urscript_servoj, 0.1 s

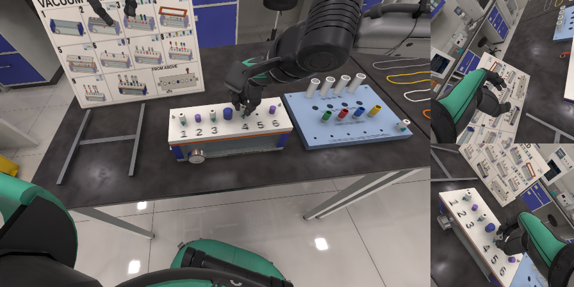R joints 110 32 -95 117 70 -58 47, 447 60 942, 2 0 -100, 69 73 2, 4, tips 16 36 124, 24 59 125, 6 52 124, -10 43 56, -22 42 51. L joints 138 80 -103 104 99 -75 5, 507 351 1087, 0 0 -100, -94 34 0, 36, tips 15 -21 124, 24 -72 125, 7 -73 125, -10 -40 66, -22 -39 59. Torso joints 196. Base. Head 17 46. Camera 154 24 1231, 52 21 -83, 29 -96 -5
servoj([1.9274, 0.5544, -1.6596, 2.0468, 1.2257, -1.0181, 0.8131]) # right
rq_move(243) # right
set_thumb([0.016, 0.036, 0.124]) # right
set_index([0.024, 0.059, 0.125]) # right
set_middle([0.006, 0.052, 0.124]) # right
set_ring([-0.010, 0.043, 0.056]) # right
set_little([-0.022, 0.042, 0.051]) # right
servoj([2.4107, 1.4019, -1.7905, 1.8130, 1.7298, -1.3094, 0.0878]) # left
rq_move(159) # left
set_thumb([0.015, -0.021, 0.124]) # left
set_index([0.024, -0.072, 0.125]) # left
set_middle([0.007, -0.073, 0.125]) # left
set_ring([-0.010, -0.040, 0.066]) # left
set_little([-0.022, -0.039, 0.059]) # left
set_torso([0.196])
set_base([0.000, 0.000, 0.0000])
set_head([0.3004, 0.7999])

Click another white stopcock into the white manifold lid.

servoj([1.9260, 0.5513, -1.6602, 2.0443, 1.2238, -1.0177, 0.8140]) # right
rq_move(237) # right
set_thumb([0.016, 0.034, 0.124]) # right
set_index([0.024, 0.061, 0.125]) # right
set_middle([0.005, 0.053, 0.124]) # right
set_ring([-0.010, 0.042, 0.056]) # right
set_little([-0.022, 0.041, 0.052]) # right
servoj([2.4098, 1.4019, -1.7911, 1.8129, 1.7296, -1.3086, 0.0876]) # left
set_little([-0.021, -0.040, 0.059]) # left
